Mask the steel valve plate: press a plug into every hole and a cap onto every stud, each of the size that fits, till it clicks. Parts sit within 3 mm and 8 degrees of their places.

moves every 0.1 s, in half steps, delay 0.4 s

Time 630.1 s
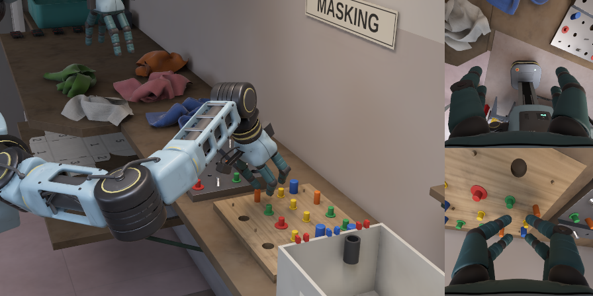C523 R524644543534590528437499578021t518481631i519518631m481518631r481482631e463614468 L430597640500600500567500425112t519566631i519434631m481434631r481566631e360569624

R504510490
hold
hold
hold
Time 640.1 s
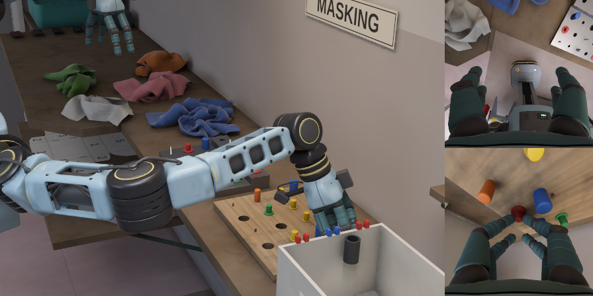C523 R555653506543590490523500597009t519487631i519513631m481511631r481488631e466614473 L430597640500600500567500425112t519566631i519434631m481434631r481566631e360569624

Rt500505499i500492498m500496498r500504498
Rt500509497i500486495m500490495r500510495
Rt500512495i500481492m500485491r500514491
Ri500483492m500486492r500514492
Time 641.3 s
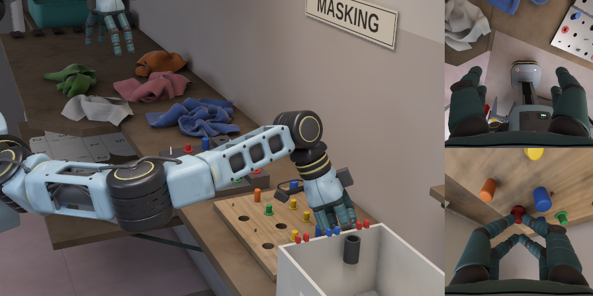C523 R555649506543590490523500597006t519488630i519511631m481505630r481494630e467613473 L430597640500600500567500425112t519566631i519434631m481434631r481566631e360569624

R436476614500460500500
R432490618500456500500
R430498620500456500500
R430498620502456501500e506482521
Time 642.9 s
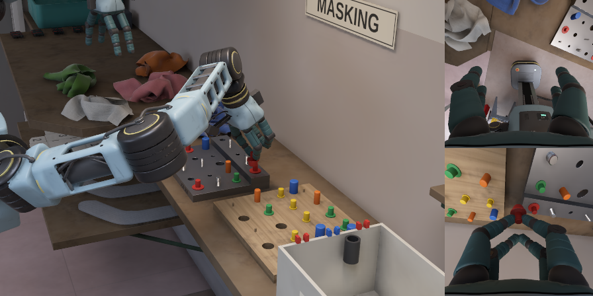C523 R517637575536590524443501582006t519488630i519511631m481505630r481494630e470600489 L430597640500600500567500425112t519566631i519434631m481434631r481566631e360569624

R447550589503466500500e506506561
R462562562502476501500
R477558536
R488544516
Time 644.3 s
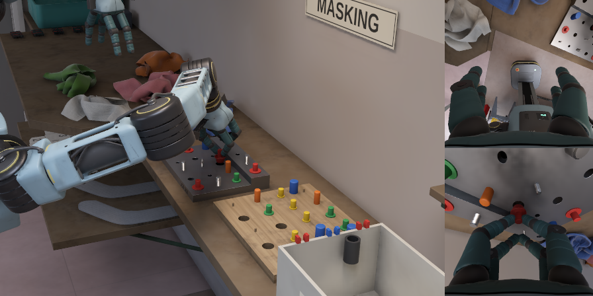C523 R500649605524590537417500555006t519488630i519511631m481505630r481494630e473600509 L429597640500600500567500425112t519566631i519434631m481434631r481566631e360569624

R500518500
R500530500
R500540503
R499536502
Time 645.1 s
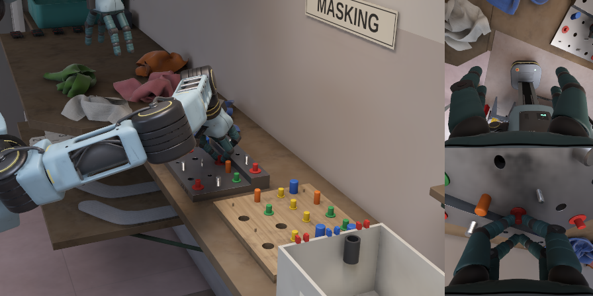C523 R500653605524590537417500556005t519489630i519510630m481505630r481496630e473602509 L429596640500600500567500425112t519566631i519434631m481434631r481566631e360569624

hold
hold
hold
hold
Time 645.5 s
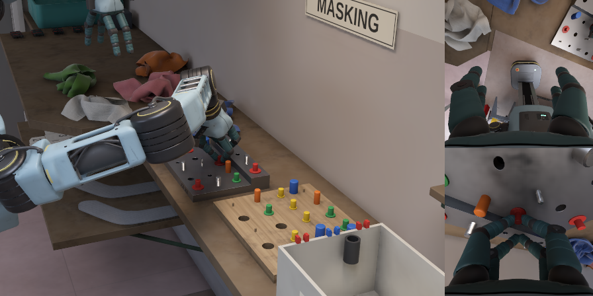C523 R500653605524590536417500555005t519489630i519509630m481505630r481496630e473602509 L429597641500600500567500425112t519566631i519434631m481434631r481566631e360569624

hold
R498498499t500513494i500479489m500482489r500518489
R498500499t499500500i500499500m500499500r500499500
Rt500498500i500502500m500502500r500498500
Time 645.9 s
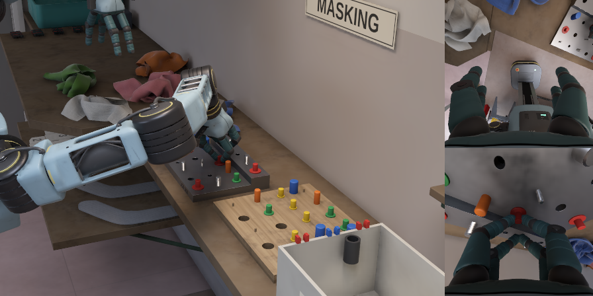C523 R500653605524590537417500555005t519489630i519510630m481505630r481496630e473602509 L430597641500600500567500425112t519566631i519434631m481434631r481566631e360569624

R498494499t500496500i500504500m500504500r500496500
R500478497t500493500i500506499m500510500r500491500
R501458490t500493500i500507499m500510500r500490500
R512446465500504500500t500498501i500505500m500508501r500492501
R525444432500510500500i500502501m500505501r500495501
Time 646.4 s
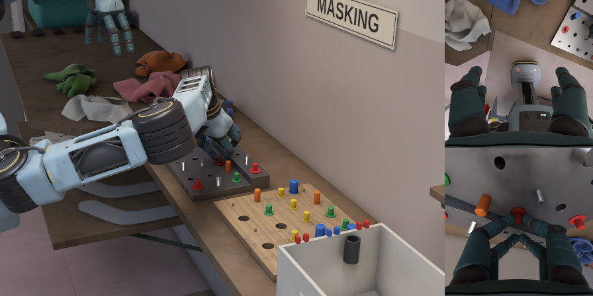C523 R500653605524590537417500555011t519486630i519513631m481508630r481492630e473602509 L429597640500600500567500425112t519566631i519434631m481434631r481566631e360569624

R538458401500516500500e492496424
R547474382498520499500
R550488372498522499500r500499500
R552496370498522499500t500499500
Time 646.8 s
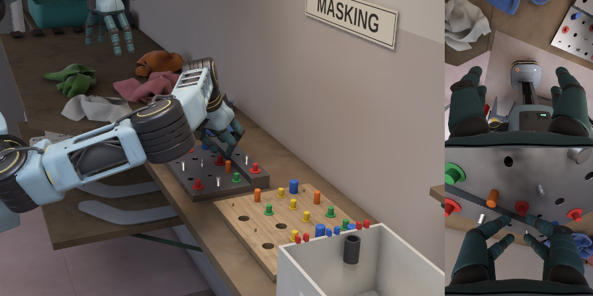C523 R502646600525590536418500557021t519481631i519519631m481517631r481483631e473600505 L429597641500600500567500425112t519566631i519434631m481434631r481566631e360569624

R553500369500522500500
R553500369500522500500
R552502367499522502500
R550502369497522500500
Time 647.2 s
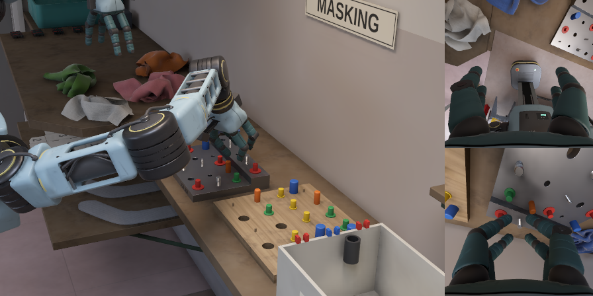C523 R509643583529590534424500565020t519482631i519519631m481518631r481482631e471601493 L430597640500600500567500425112t519566631i519434631m481434631r481566631e360569624

R548510378497520500500
R542518391498518499500
R530528423498514499500
R517532453
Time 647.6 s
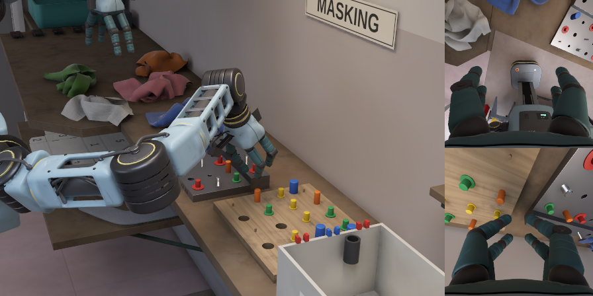C523 R518643561532590531432499574021t519481631i519518631m481518631r481482631e468608478 L430597640500600500567500425112t519566631i519434631m481434631r481566631e360569624

R506524478
hold
hold
hold
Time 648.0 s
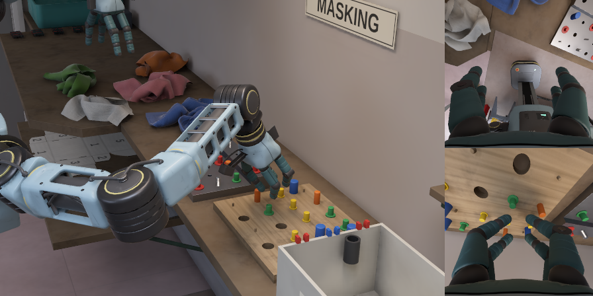C523 R525647544535590527440499580021t519481631i519518631m481518631r481482631e464616468 L430597640500600500567500425112t519566631i519434631m481434631r481566631e360569624

hold
R499512502t500505500i500494500m500495500r500505500
R499524502
R497528500t500506500i500494500m500495500r500505500
R497520500t500506500i500494500m500495500r500505500
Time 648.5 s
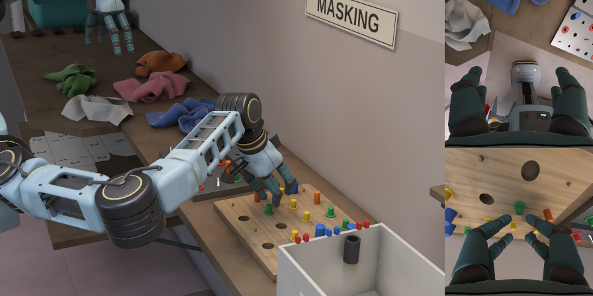C523 R526649543535590526440500580021t519481631i519518631m481518631r481482631e463617467 L430597640500600500567500425112t519566631i519434631m481434631r481566631e360569624

R497510500t500506500i500494500m500495500r500505500
R497504500t500500499i500499499m500495500r500505500
Rm500495500r500505500
Rt500499499m500495500r500505500
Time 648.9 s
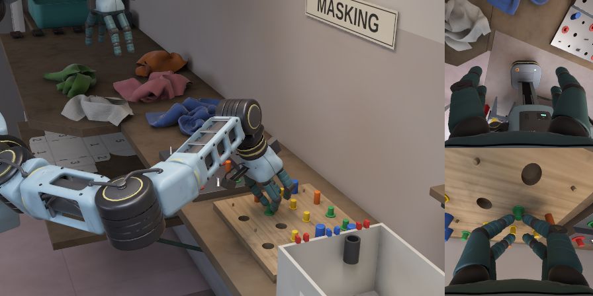C523 R526653543535590526440500580009t519487631i519513632m481513631r481487631e463618467 L430597640500600500567500425112t519566631i519434631m481434631r481566631e360569624

Rt500501500i500497499m500499500r500501500
Rt500505498i500491497m500494497r500505497
Rt500510497i500486495m500489494r500511494
Rt500512495i500483492m500485492r500515492
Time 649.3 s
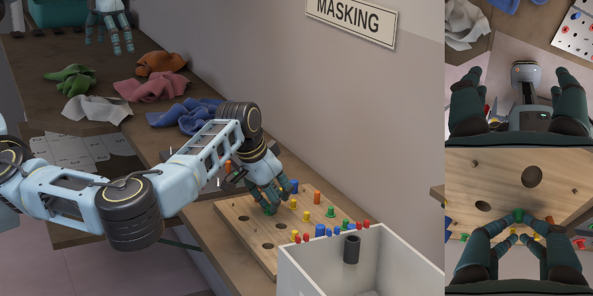C523 R526653543535590526440500580010t519487631i519513631m481507631r481492631e463618467 L430597640500600500567500425112t519566631i519434631m481434631r481566631e360569624

R497488500i500484493
R496470502m500487493
R484454512500498500500i500483493r500513493
R464442532500492500500e508472518
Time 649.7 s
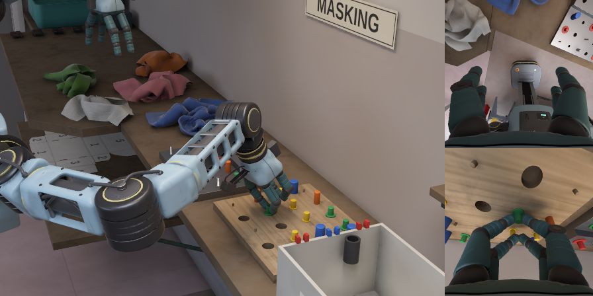C523 R526653543535590526440500580007t519488631i519511631m481506630r481494630e463618467 L430597640500600500567500425112t519566631i519434631m481434631r481566631e360569624

R443448554500488500500
R424462572500482500500
R412480583500480500500
R408490587500478500500
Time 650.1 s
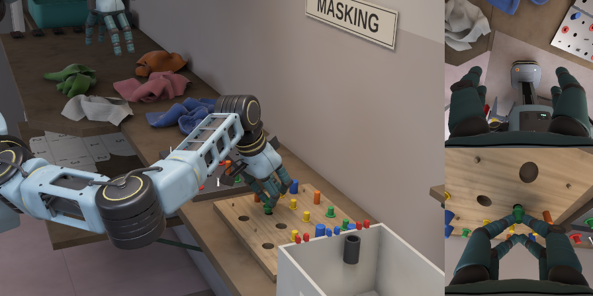C523 R525649544535590527440500580006t519489630i519511631m481505630r481494630e463617467 L430597640500600500567500425112t519566631i519434631m481434631r481566631e360569624

R406496587500478500500
R404498589500478500500e516466543
R404500589502476501500e515462547
R404504589500476503500
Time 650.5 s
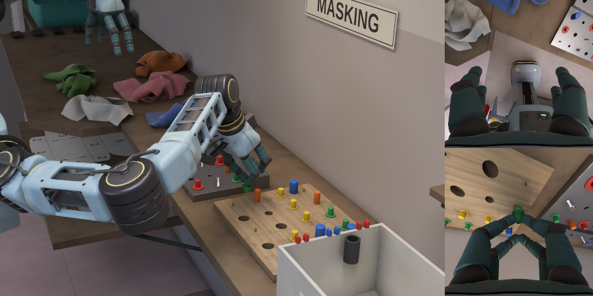C523 R511643557532590530431500573006t519489630i519511631m481505630r481494630e465612472 L430597640500600500567500425112t519566631i519434631m481434631r481566631e360569624

R410508586502478501500
R418520577502480501500
R433528561502484501500
R456534539
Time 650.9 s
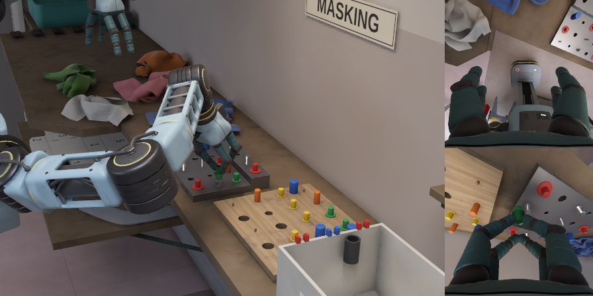C523 R498643570529590533424501565006t519489630i519511631m481505630r481494630e467607477 L430597640500600500567500425112t519566631i519434631m481434631r481566631e360569624

R474528520502494501500
hold
hold
hold
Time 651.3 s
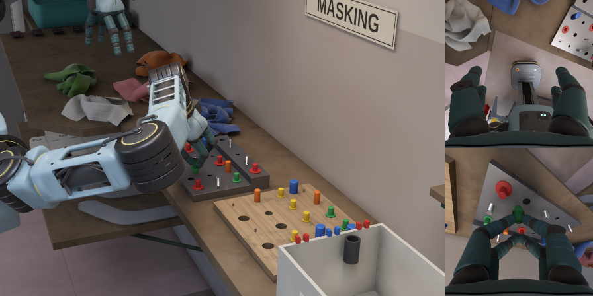C523 R484647583525590536417500556006t519489630i519511631m481505630r481494630e470603487 L430597640500600500567500425112t519566631i519434631m481434631r481566631e360569624

hold
R499504502t500513495i500479490m500483491r500517491
R499508502t500520489i500468479m500473481r500527481
R499512502t500525486i500463473m500467475r500533475
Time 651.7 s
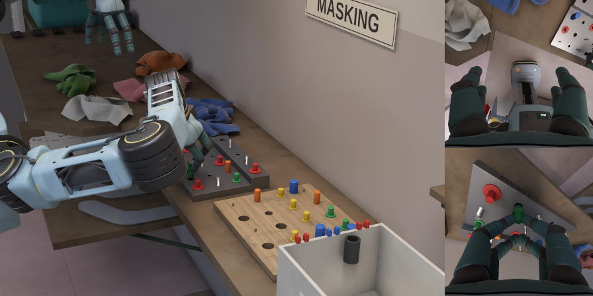C523 R483649584524590537417500555006t519489630i519511631m481505630r481494630e470603487 L430597640500600500567500425112t519566631i519434631m481434631r481566631e360569624

R499512502t500525485m500467474
R497514500i500463473r500533475
R498518499
R500530500
R502540501
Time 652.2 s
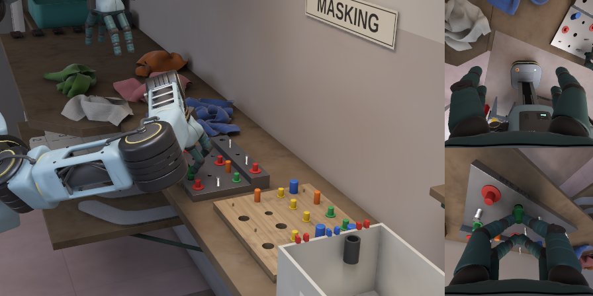C523 R483651584524590537417500555005t519489630i519510631m481505630r481495629e471604487 L430597640500600500567500425112t519566631i519434631m481434631r481566631e360569624

R499536502
R500530503
R502510501e499494502
R500492500
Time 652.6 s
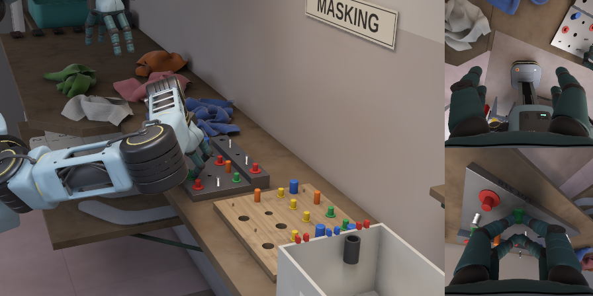C523 R483654584524590537417500555005t519490630i519510631m481505630r481495629e471605487 L429596640500600500567500425112t519566631i519434631m481434631r481566631e360569624

R498490499
R498490499
hold
hold
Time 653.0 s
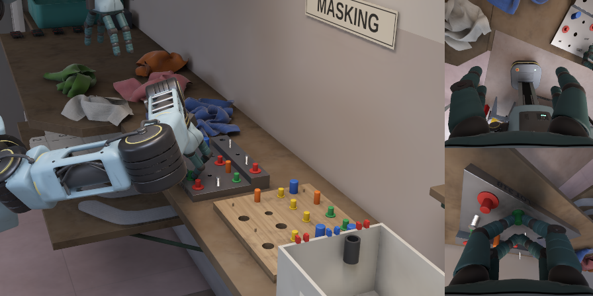C523 R483654584524590537417500555005t519489629i519510630m481505630r481495629e471605488 L429597640500600500567500425112t519566631i519434631m481434631r481566631e360569624

hold
hold
R498496499t500513494i500479489m500482489r500518489
R498500499t500499500i500499500m500501500r500501500
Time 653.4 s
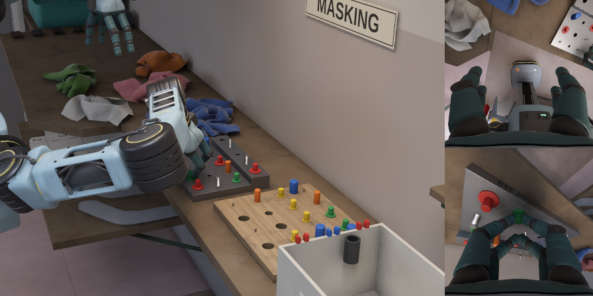C523 R483653584524590537417499555005t519489629i519510631m481505630r481495629e471604487 L430597640500600500567500425112t519566631i519434631m481434631r481566631e360569624

R498498499t500498500i500502500m500502500r500498500
R498494499t500496500i500504500m500504500r500496500
R501480498t500494500i500506499m500509500r500490500
R507464495498502499500t499493501i500506500m500509501r500490501
R533458481498504499500t499497501i500504500m500508501
R560464462500508500500m500505501r500495501
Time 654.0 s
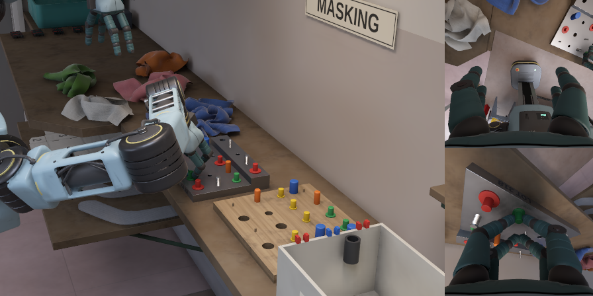C523 R483653584524590537417499555009t519487630i519512631m481507630r481494630e471604487 L429597640500600500567500425112t519566631i519434631m481434631r481566631e360569624

R588474447500512500500
R602486438500516500500
R607494434500516500500
R609498433498516499500m500501500e493514475
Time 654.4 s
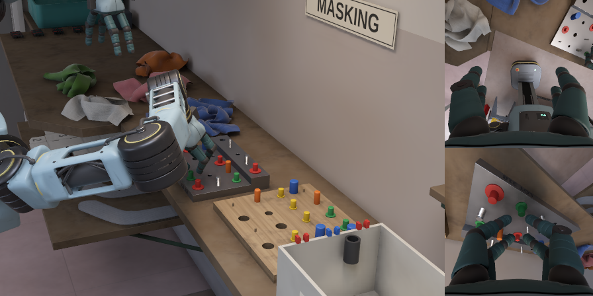C523 R486648582525590536417500556021t518481631i519518631m481516631r481484631e470604485 L429597640500600500567500425112t519566631i519434631m481434631r481566631e360569624

R610498431498516499500
R610498431498516499500
R610498431500516497500
R609500433500516497500
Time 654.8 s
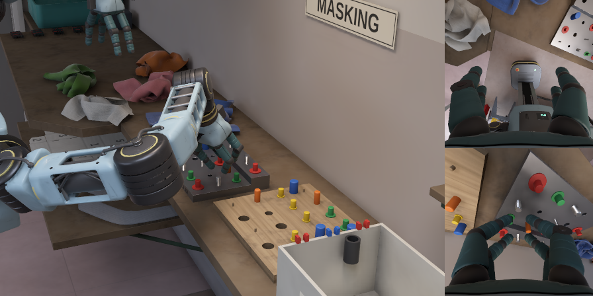C523 R501646574526590535421499562021t518482631i519519631m481518631r481482631e469607481 L430597640500600500567500425112t519566631i519434631m481434631r481566631e360569624

R609498433500516497500
R609498433498516499500
R610498434498518499500
R609500436498516499500e512490535
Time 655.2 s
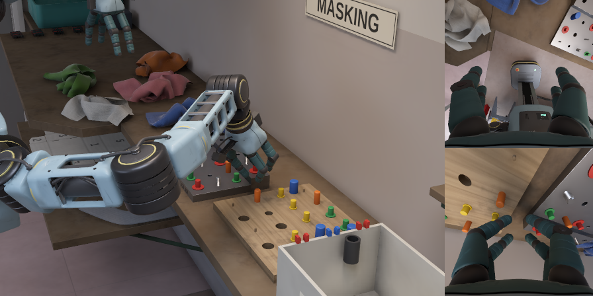C523 R522646561529590532428499569021t518482631i519519631m481518631r481482631e468609478 L430597640500600500567500425112t519566631i519434631m481434631r481566631e360569624

R602502438500516497500e514488539
R591504444500514497500
R568510458498512496500
R545514473
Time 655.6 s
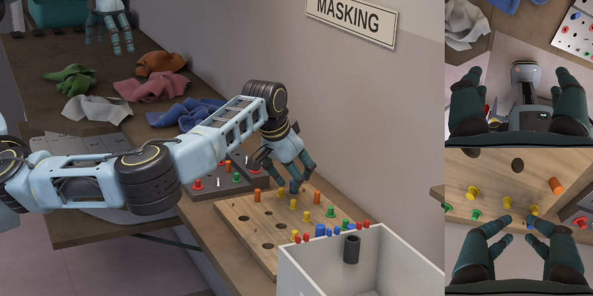C523 R540646550532590529434499575021t518482631i519519631m481519631r481482631e470609481 L430597640500600500567500425112t519566631i519434631m481434631r481566631e360569624

R522512487
hold
hold
hold
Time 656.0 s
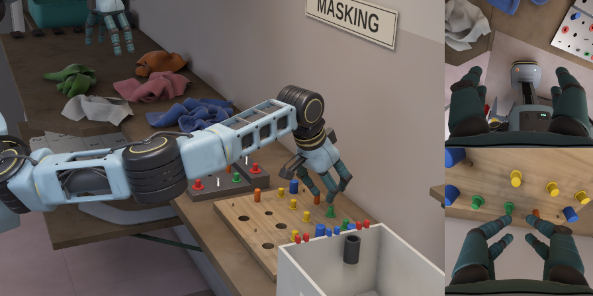C523 R554647542534590527439499579021t518482631i519519631m481519631r481482631e471608486 L430597640500600500567500425112t519566631i519434631m481434631r481566631e360569624

hold
R496512499t500504501i500495500m500495500r500505500
R494524500
R494528500t500504500i500495500m500495500r500505500
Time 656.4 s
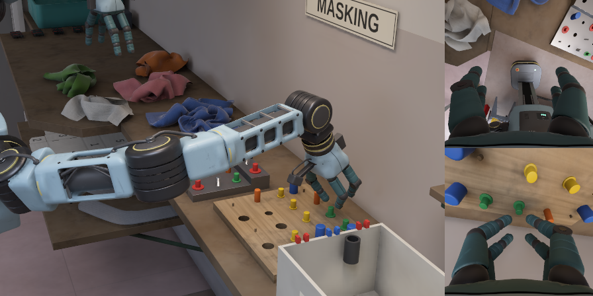C523 R557649540535590526440500580021t518482631i519519631m481519631r481482631e472609487 L430597640500600500567500425112t519566631i519434631m481434631r481566631e360569624

R496520502t500506500i500495500m500495500r500505500
R497510500t500506500i500495500m500495500r500505500
Rt500505500i500495500m500495500r500505500
Rt500499500i500500499m500495500r500505500
Rt500499499i500500499m500495500r500505500
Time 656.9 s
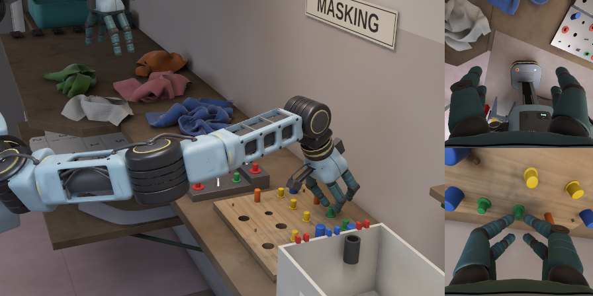C523 R557652540535590526440500580012t518486631i519514631m481514631r481487631e472610486 L430597640500600500567500425112t519566631i519434631m481434631r481566631e360569624

Rt500504498i500496498m500499499r500501499
Rt500509497i500490497m500494497r500506497
Rt500512496i500484494m500488494r500512494
Rt500513495i500481492m500485492r500515492
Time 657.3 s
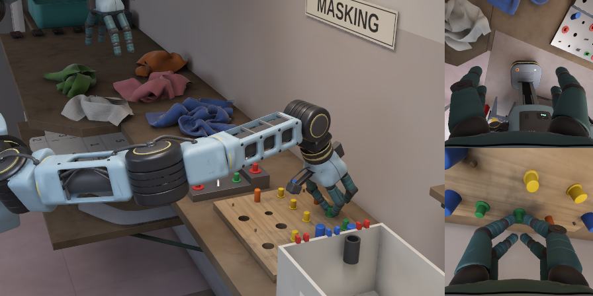C523 R557653540535590526440500580010t518488632i519513632m481508631r481492631e472610486 L429597640500600500567500425112t519566631i519434631m481434631r481566631e360569624

Rt500512495
Ri500481492r500513493
R497486500m500487493
R496466502
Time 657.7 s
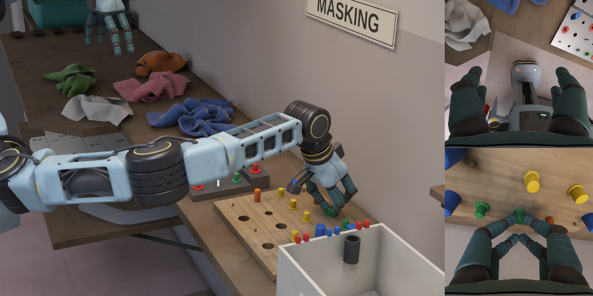C523 R557653540535590526440500580007t518490631i519513631m481506630r481494630e472610486 L430597640500600500567500425112t519566631i519434631m481434631r481566631e360569624

R484444512500498500500
R464426532500494500500
R439432558500490500500
R418448580500486500500
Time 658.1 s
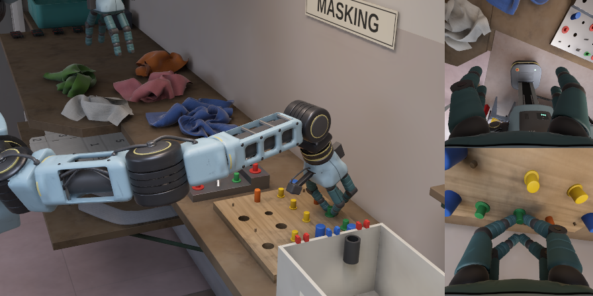C523 R557653540535590526440500580006t518490631i519513631m481506630r481495630e472610486 L430597640500600500567500425112t519566631i519434631m481434631r481566631e360569624

R403470593500484500500
R395486600500482500500
R392494603500482500500e498484509
R391498604502480501500
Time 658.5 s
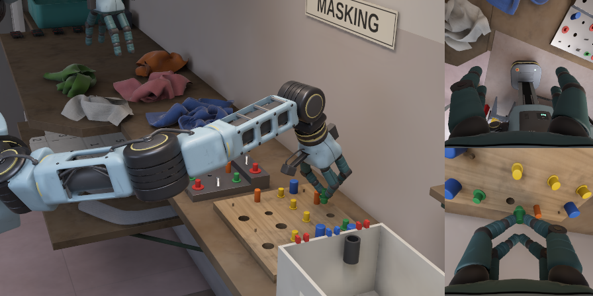C523 R552643545535590527438500579006t518490631i519513631m481506630r481495630e471607487 L430597640500600500567500425112t519566631i519434631m481434631r481566631e360569624

R391500604502480501500
R391500604502480501500
R391500604502482501500
R391500604500482503500
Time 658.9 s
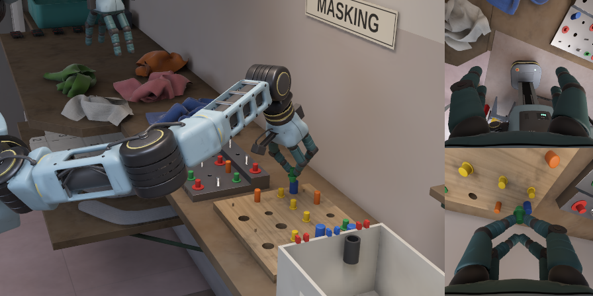C523 R534640563532590530431501572006t518490631i519513632m481506630r481495630e471604487 L430597640500600500567500425112t519566631i519434631m481434631r481566631e360569624

R391500604500480503500e503472558
R391500604502480501500
R391502604502480501500
R392504603502482501500
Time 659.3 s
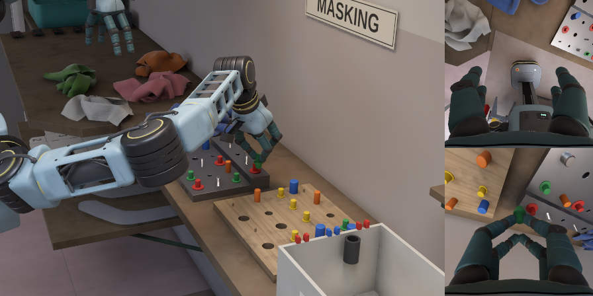C523 R517640580529590533423501564006t518490631i519513632m481506630r481495630e471602493 L430597640500600500567500425112t519566631i519434631m481434631r481566631e360569624

R398516597500482500500
R410532586500484500500
R431544564500488500500
R459548538502492501500
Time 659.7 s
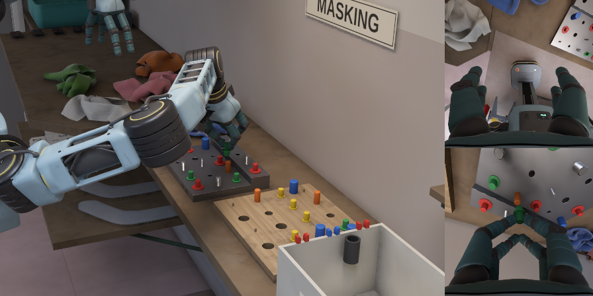C523 R499640597525590536417500556006t518490631i519513632m481506630r481495630e471597504 L430597640500600500567500425112t519566631i519434631m481434631r481566631e360569624

R480538517
hold
R496510499
hold
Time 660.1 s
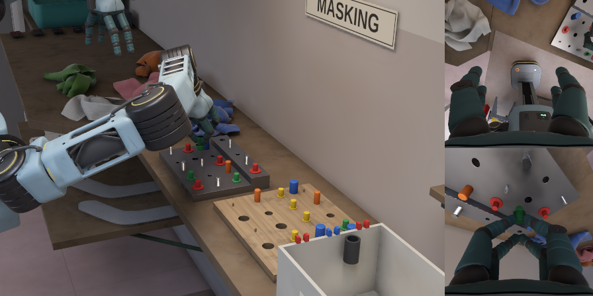C523 R487644609522590537413501549006t518490631i519513632m481506630r481495630e471596512 L429597641500600500567500425112t519566631i519434631m481434631r481566631e360569624

R497500500
hold
Rt500514494i500477489m500483491r500517491
R498502499t500521488i500466478m500472481r500527481
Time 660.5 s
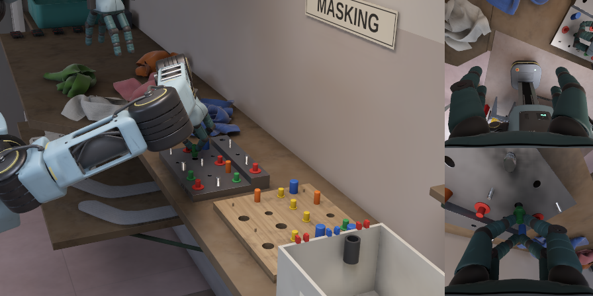C523 R484649612521590538412500548006t518490631i519513632m481506630r481495630e472598514 L429597640500600500567500425112t519566631i519434631m481434631r481566631e360569624

R501504498t500526485i500461472m500467475r500533475
R501508498i500461471r500533474
R501512498m500467475
R500516497i500461472e500500503
R498520499
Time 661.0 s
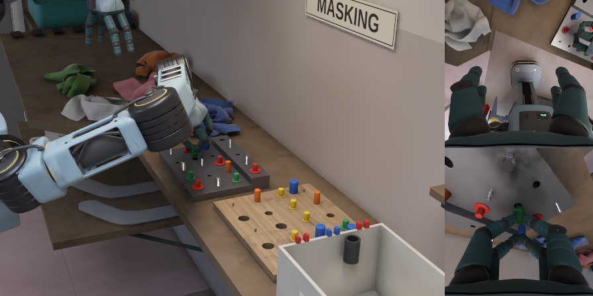C523 R484650612521590539412500548005t518491631i519512631m481505630r481495630e472598514 L429597641500600500567500425112t519566631i519434631m481434631r481566631e360569624

R500530500
R499540502
R499534502
R502530501t501526484i500462473
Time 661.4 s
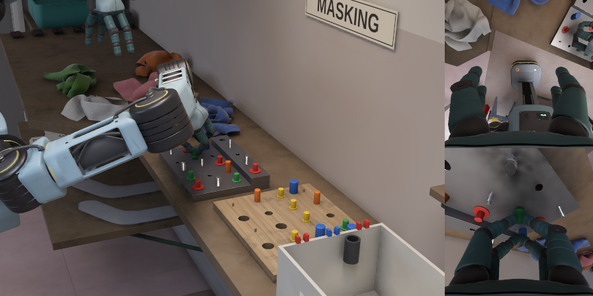C523 R485652612521590538412500548005t518491631i519512631m481505630r481496630e472598514 L429597640500600500567500425112t519566631i519434631m481434631r481566631e360569624

R502510501
R500492500
R498490499
R498490499
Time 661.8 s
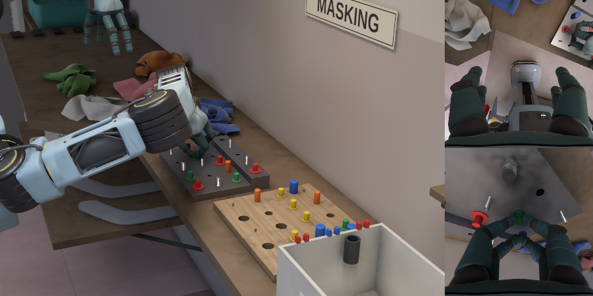C523 R484654612521590539412500548004t518491631i519511631m481505630r481496630e472599514 L429596640500600500567500425112t519566631i519434631m481434631r481566631e360569624

hold
hold
hold
hold
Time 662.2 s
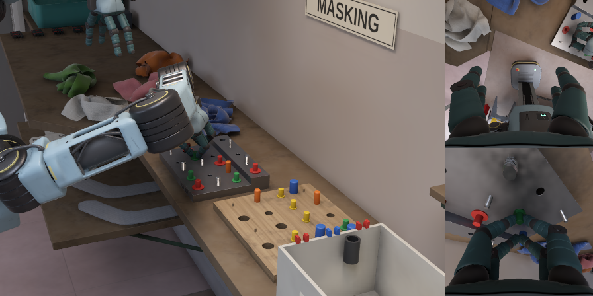C523 R485653612520590538412500547005t519491630i519512631m481505630r481496630e472599514 L430597641500600500567500425112t519566631i519434631m481434631r481566631e360569624

R498496499t500514493i500478489m500482489r500518489
R498498499t499500500i500499500m500499500r500499500
Rt500498500i500502500m500502500r500498500
R498494499t500496500i500504500m500504500r500496500
R500478497t500492500i500507499m500510500r500491500
